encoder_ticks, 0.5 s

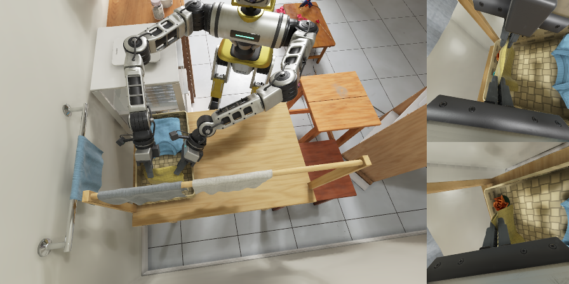R joints 95 32 -100 60 -91 48 -81, 700 -212 123, 60 19 -78, -72 -29 -63, 4. L joints 98 -6 -113 53 74 -35 -3, 664 -119 125, 69 -36 -63, -73 -29 -62, 4. Torso joints 281. Base. Camera 829 60 885, -38 -10 -92, -26 97 0
3129,2416,911,2732,1014,2591,1132,4,3164,1981,758,2649,2886,1653,2014,4,281,0,0,2048

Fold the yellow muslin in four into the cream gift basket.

3098,2477,865,2838,906,2438,1251,6,3146,1968,693,2703,2654,1662,2226,5,282,0,0,2048
